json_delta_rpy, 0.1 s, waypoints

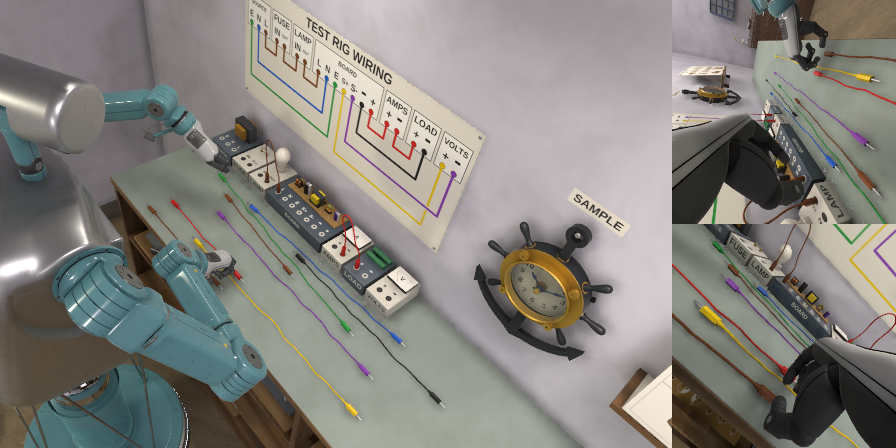R 367 -74 20, 7 0 -100, 100 3 7, 10, tips 18 29 106, 18 65 107, 6 43 74. L 526 150 165, 56 0 -83, 0 100 0, 16, tips 15 -25 124, 15 -69 125, 7 -44 74. Base. Camera -46 -777 1136, 52 44 -73, 74 -66 13

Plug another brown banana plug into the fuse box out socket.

{"right": {"position": {"x": -0.3, "y": -1.6, "z": -21.4}, "rotation": {"roll": 0.7, "pitch": 0.1, "yaw": -0.3}, "grip": 0.09, "thumb": {"thumb_x": 0.0, "thumb_y": -0.2, "thumb_z": 0.1}, "index": {"index_x": 0.0, "index_y": 0.1, "index_z": 0.1}, "middle": {"middle_x": 0.0, "middle_y": 0.0, "middle_z": 0.1}}, "left": {"position": {"x": 0.1, "y": 0.0, "z": 0.1}, "grip": 0.16, "thumb": {"thumb_x": -0.4, "thumb_y": 0.3, "thumb_z": 0.2}, "index": {"index_x": -0.1, "index_y": 0.5, "index_z": -0.1}, "middle": {"middle_x": -0.1, "middle_y": -0.2, "middle_z": 0.2}}, "base": {"forward": 0.0, "left": 0.7, "turn_left": 0.0}}
